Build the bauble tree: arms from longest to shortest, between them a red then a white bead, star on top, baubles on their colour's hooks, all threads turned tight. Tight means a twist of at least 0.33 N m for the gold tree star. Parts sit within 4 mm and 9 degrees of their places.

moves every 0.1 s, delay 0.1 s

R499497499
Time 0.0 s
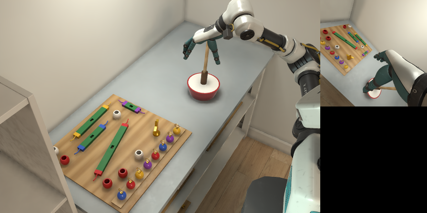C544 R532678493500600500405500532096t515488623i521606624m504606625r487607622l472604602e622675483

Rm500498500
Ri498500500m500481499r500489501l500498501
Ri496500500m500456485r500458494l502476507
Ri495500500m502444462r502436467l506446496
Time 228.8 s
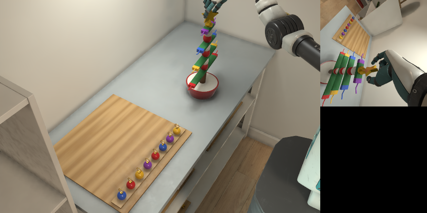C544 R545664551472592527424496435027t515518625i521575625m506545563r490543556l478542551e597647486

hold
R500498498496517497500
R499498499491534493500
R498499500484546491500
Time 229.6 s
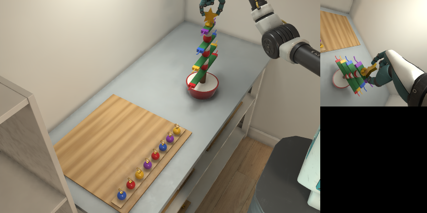C544 R546664551501600504403500524027t514518624i521575625m506545563r490543556l478542551e596657483

R502499498496558502500t503502499
R501499497499559500500i499500500
R500498497500560500500t501501501
R500498497500561500500
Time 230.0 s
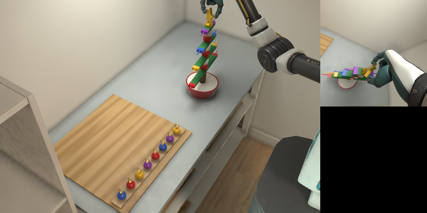C544 R546664551500600500450500587026t516519623i521575625m506545563r490543556l478542551e590667478

R501499496500561500500
R501498496500561502500t498499501
R502499496500560505500t497499501i501500500
R503499496504559511500t496499501i501499500
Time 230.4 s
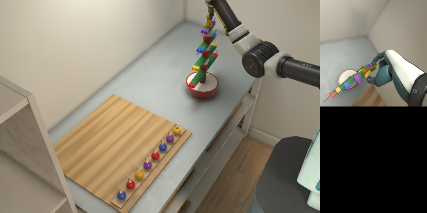C544 R546664550496600501531500595027t514518625i521575625m506545563r490543556l478542551e576663471

R503499495508558515500
R502499494511552514500t501500500
R501499493511546511500t502501499i498501500
R501499495507530506500i497502500
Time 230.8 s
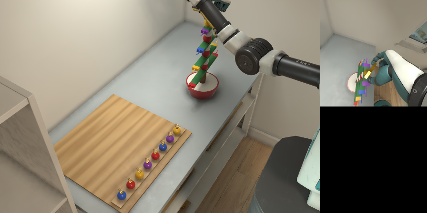C544 R546665550485596522586502551026t514518625i522574625m506545563r490543556l478542551e570658468

R500498497503511502500i496503500
R501497499496488497500t501500500
R502496501492469493500i499502500
R502494502489455489500i502501500
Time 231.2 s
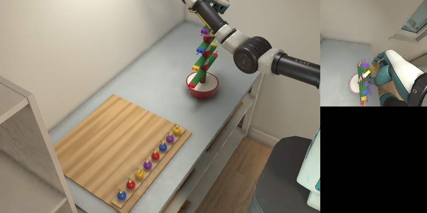C544 R546664550486597518582502558027t515519624i518577625m506545563r490543556l478542551e571658468

R500492503489447486500i502499500
R498491502493443486500i502498500
R498491501497441489500
R499492500500440493500
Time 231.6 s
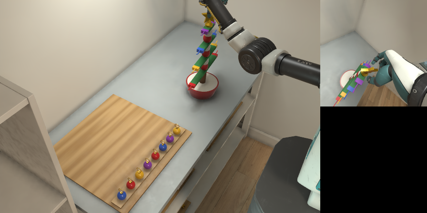C544 R546662551498600500520500598027t515519625i521575625m506545563r490543556l478542551e577662472

R501492500501440497500
R501493499500439500500
R500493499500439501500
R499495499500439501500
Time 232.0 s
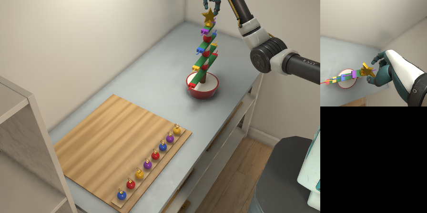C544 R546660551501600500440501580026t515519625i521575625m506545563r490543556l478542551e590663479

R499496499501440500500
R498497497505441499500
R498497495512442499500
R501497494519443502500
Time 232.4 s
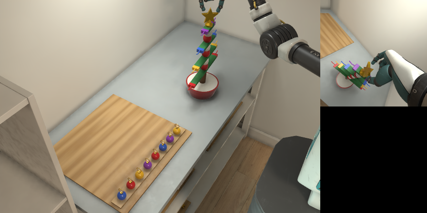C544 R545660551501600508401500512026t515519625i521575625m506545563r490543556l478542551e593652484

R503498494523445506500
R504500495520449509500
R504504497514455509500
R502508497508471506500
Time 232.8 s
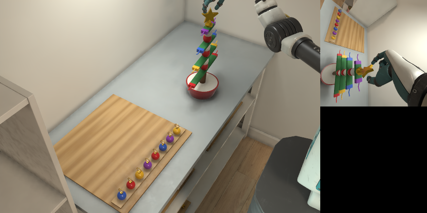C544 R546660551478594527417496444026t515519625i521575625m506545563r490543556l478542551e596647486

R501512497503487502500
R501510497501497500500
hold
R501499497
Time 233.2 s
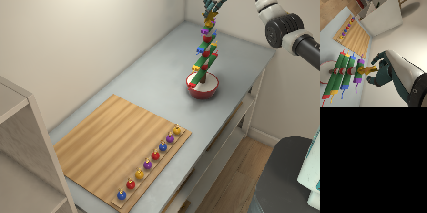C544 R545664551472592526424496435026t515519625i521575625m506545563r490543556l478542551e597647486

hold
hold
R500498498496517497500
R499498498491534494500
R498498499484547492500
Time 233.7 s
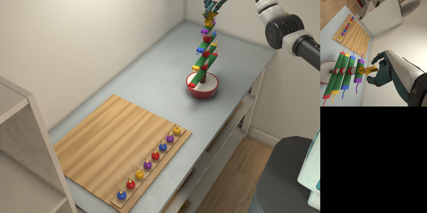C544 R545664551479594527416496446026t515519625i521575625m506545563r490543556l478542551e598652485

R498497501479552492500
R499498501478555496500
R500498500482557499500t502500500
R502499500489558501500t504501499
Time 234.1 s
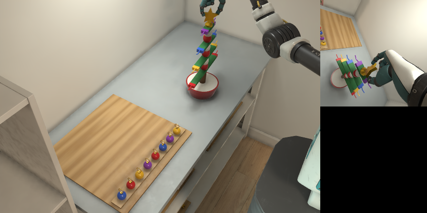C544 R546664551500600507401499515027t514518625i521575625m506545563r490543556l478542551e596658483

R502498498495558501500
R501499497499559501500t504501499
R501499497500560500500t502501500i499499500
R500499497500561500500t500500501
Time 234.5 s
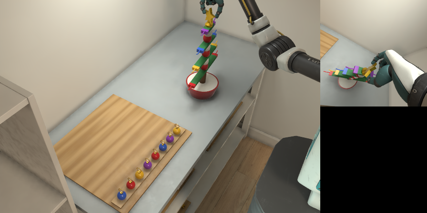C544 R546664551499600500442500582027t517519624i521575625m506545563r490543556l478542551e590667478

R500498497500561500500
R501498497500560502500t495500501
R502499496500561505500t495501500i501500500
R503499495503559511500t495502500i501501500
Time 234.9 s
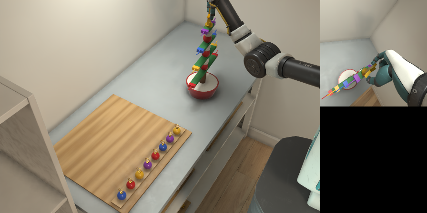C544 R546664550496600501521500598027t514518625i521575625m506545563r490543556l478542551e576663471

R503499494508557514500t500501500
R503499494511552514500t502500500
R501499494511546511500t503499500i498502500
R501499495507529506500i497502500
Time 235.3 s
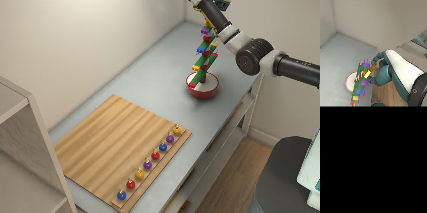C544 R546665550485597519582502557026t513519625i522575625m506545563r490543556l478542551e570658468

R500498497503511502500i497502500
R501497499497488498500t501500500i498501500
R502496501492469494500i499499500
R502494502489455488500i501498500
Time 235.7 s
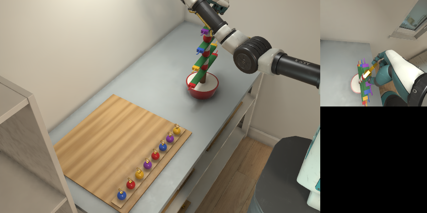C544 R546665550485597521586502552027t515518625i519577625m506545563r490543556l478542551e571659468

R499492503489447485500
R498491502493443486500i502499500
R498491501497441489500i501500500
R500492500500441493500
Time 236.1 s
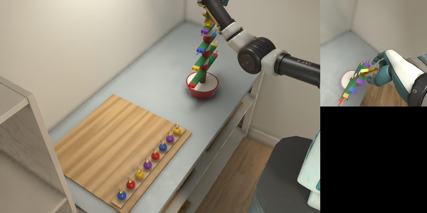C544 R546663550496600501529501596027t515518625i521575625m506545563r490543556l478542551e577662472

R500492500501440497500
R501492499500439500500
R500493499500439501500
R500495499500439501500
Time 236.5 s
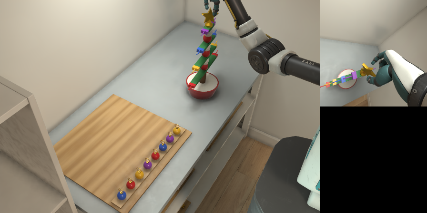C544 R546660551501600500450501586027t515518625i521575625m506545563r490543556l478542551e590663479

R499496499501439500500
R499497497506440499500
R498498495512441499500
R500498494519444502500
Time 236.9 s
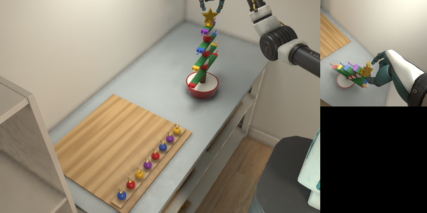C544 R546660551501600506402500521027t515518625i521575625m506545563r490543556l478542551e594652484

R502498494523446506500
R504500495520449509500
R505503497514455509500
R503508497508471506500
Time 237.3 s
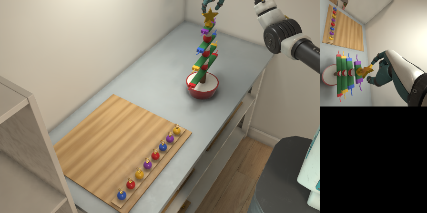C544 R545660551481594527413496450027t515518625i521575625m506545563r490543556l478542551e597647486

R501513497
R500511497
hold
hold
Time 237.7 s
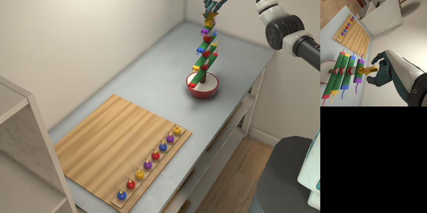C544 R545664551472592527424496435027t515518625i521575625m506545563r490543556l478542551e598648486

hold
R500498498496516496500
R498498498490534493500
R497498499483547491500
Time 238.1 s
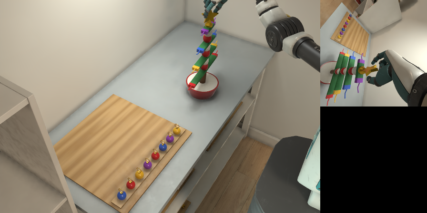C544 R546664551483595526412497453027t515518625i521575625m506545563r490543556l478542551e598652485

R498497501479552492500
R499497501479555496500t502501499
R501497501483556499500t503501499
R502498500489558501500t504502499
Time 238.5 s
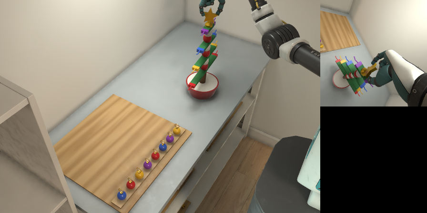C544 R546665551501600504403500525027t514518624i521575625m506545563r490543556l478542551e596657483

R502498498496558501500t505502499
R501499497499559501500t504501500
R501498497500560500500t502501501i500499500
R500498497500561500500t499500502
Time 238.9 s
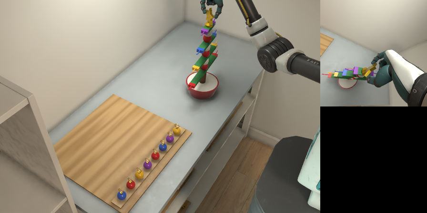C544 R546665551500600499450500587026t518519624i521575625m506545563r490543556l478542551e590667478

R500498496500562499500
R501499496500560502500
R502499496501560505500
R503499496504559511500
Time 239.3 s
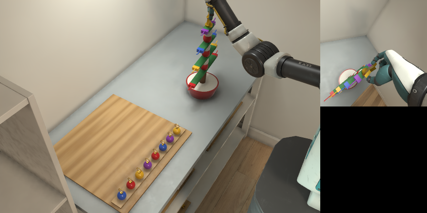C544 R546665550495600501531501595026t516519625i522575625m506545563r490543556l478542551e576663471

R503499495508557514500t499500499i499500500
R502499494511552514500t499500498
R501499494511545511500t498500496i498501500
R500499495507529506500t499500499i498502500
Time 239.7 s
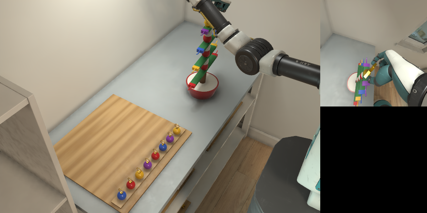C544 R546665550485597521586502551026t515519623i521575625m506545563r490543556l478542551e570658468

R500498496503511502500t500499501
R501497499497488498500i500502500
R502496501492469494500t501500501i501501500
R502494503489455489500i502500499
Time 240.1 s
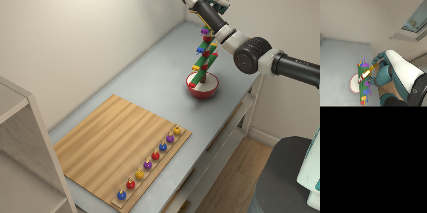C544 R546665550485597518581502558028t515518624i520577625m506545563r490543556l478542551e571659468

R499492503489447485500i501499500
R498491502493443485500i500499500
R498491500497441489500
R500492500500440494500i500499500
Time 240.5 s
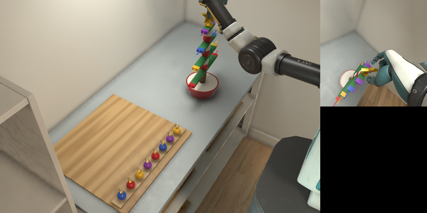C544 R546662550498600500520501598027t515518624i521576625m506545563r490543556l478542551e577662472

R501492500500439498500
R501492500500439500500
R500493499500439501500
R499496498500440501500
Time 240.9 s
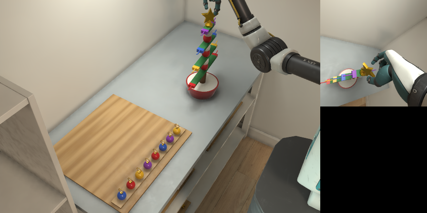C544 R546660551501600499440501580027t515518624i521575625m506545563r490543556l478542551e590663479

R499496498501439501500
R498497497506441500500
R499497496512442500500
R500498494519444502500
